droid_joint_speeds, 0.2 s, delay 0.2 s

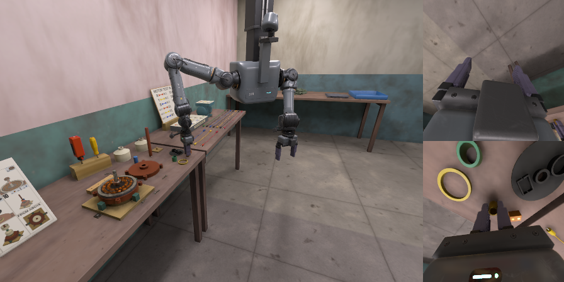R joints 14 116 -77 125 -26 -5 -1, 136 -540 825, -1 1 -100, -98 -17 1, 20. L joints 24 -10 -41 89 21 -115 26, 461 -44 867, 0 0 -100, 7 -100 0, 94. Torso joints 407. Base. Camera 1278 -728 1374, -88 27 -38, 31 95 -3

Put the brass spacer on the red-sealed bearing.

[0.05, 0.21, 0.37, -0.20, -0.31, 0.48, -0.02, 1.00, 0.00, 0.00, 0.00, 0.00, 0.00, 0.00, 0.00, 0.00, 0.000, 0.000, 0.000, 0.00]
